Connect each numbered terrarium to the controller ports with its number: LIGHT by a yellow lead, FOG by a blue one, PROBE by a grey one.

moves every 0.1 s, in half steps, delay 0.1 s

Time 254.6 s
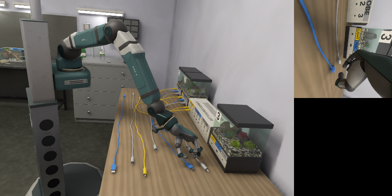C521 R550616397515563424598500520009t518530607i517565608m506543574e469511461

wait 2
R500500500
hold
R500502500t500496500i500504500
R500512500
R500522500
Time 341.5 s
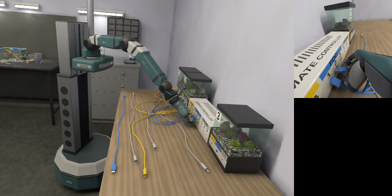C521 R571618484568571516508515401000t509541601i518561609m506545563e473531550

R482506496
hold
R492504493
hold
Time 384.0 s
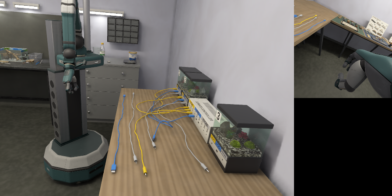C521 R395604519527596504480510403013t518527607i518566608m506544574e379466570

B472502453
B479501464
R503500499 B487501478
B495501491
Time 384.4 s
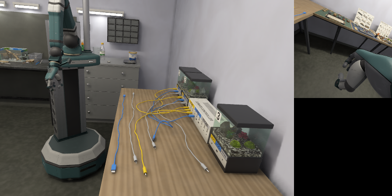C521 R370603524527596500466510407013t518527607i518566608m506544574e362466577

R503500499 B503501496
B511501494
B518500487
B525500481
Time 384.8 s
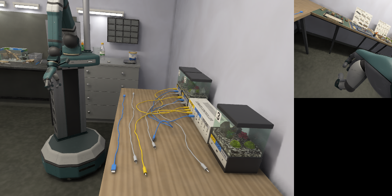C521 R369603524528596500464510407013t518527607i518566608m506544574e362466576

B532500477
R500500500 B539499473
B546499468
B551499466
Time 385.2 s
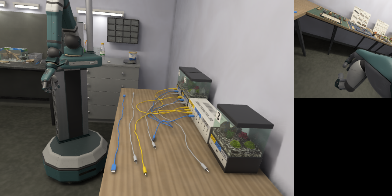C521 R371603512527596498459510409013t518527607i518566608m506544574e366466566

B556498464
R498502500 B561498460
B565497459
B568497456
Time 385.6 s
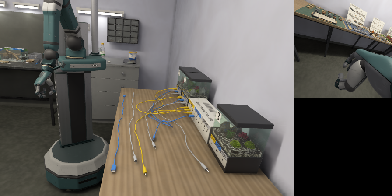C521 R372603492527596496450510414013t518527607i518566608m506544574e373466545

B570497455
B572497456
B573496455
B573496455
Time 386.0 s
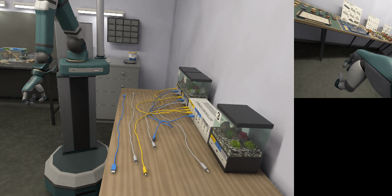C521 R371604469526596493441510420013t518527607i518566608m506544574e379466519

B573496457
B572497458
B569497459
B566497460
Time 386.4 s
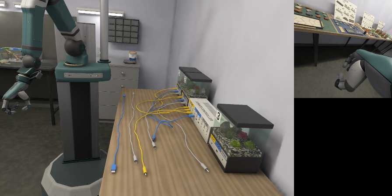C521 R367604443525596489430510429013t518527607i518566608m506544574e381466490

B563497462
B559497466
B554498470
B548498473
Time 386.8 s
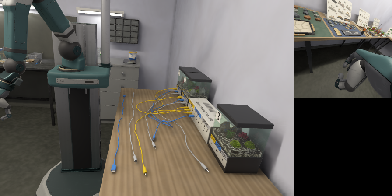C521 R359604417523596486421510439013t518527607i518566608m506544574e380466466

R501498502 B542498476
B535498479
B529499485
B522499489
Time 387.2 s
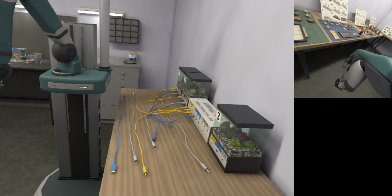C521 R352604402522596484417510445013t518527607i518566608m506544574e377466449

R500500500 B514499493
B507499495
R501498502
hold
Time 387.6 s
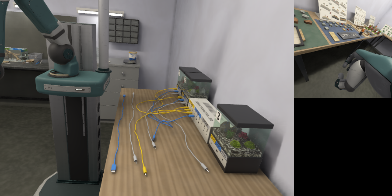C521 R351604396522596484416510447013t518527607i518566608m506544574e376466443

hold
hold
hold
hold
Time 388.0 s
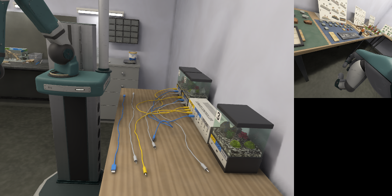C521 R351604396522596484416510447013t518527607i518566608m506544574e376466443

hold
B500500500 E503500
E517500
E542501
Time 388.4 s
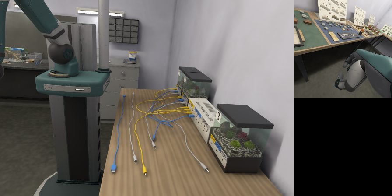C521 R350604396522596483415510448013t518527607i518566608m506544574e376466443

E573502
E603504
E629504
E649505
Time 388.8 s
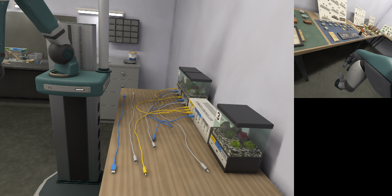C521 R350604396522596483416510447013t518527607i518566608m506544574e376466443

E661505
E665505
E659505
E646505
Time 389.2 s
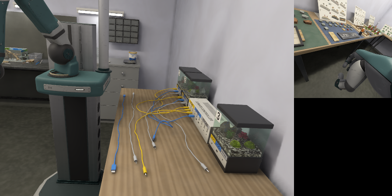C521 R350604396522596483416510447013t518527607i518566608m506544574e376466443

E625504
E597503
E564502
hold
